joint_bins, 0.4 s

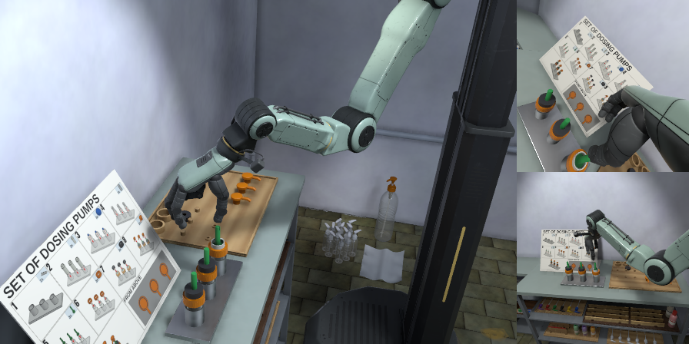R joints -50 28 88 -18 -83 26, 542 474 179, 0 -1 -100, 94 35 0, 60, tips 19 16 148, 31 95 150, 8 96 149, -13 48 79. Torso joints 742. Camera 267 1446 883, 13 -86 -50, -98 -17 4

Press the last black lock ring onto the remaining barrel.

166 115 146 184 137 44 133 128 128 128 128 128 128 128 128 128 128 128 128 128
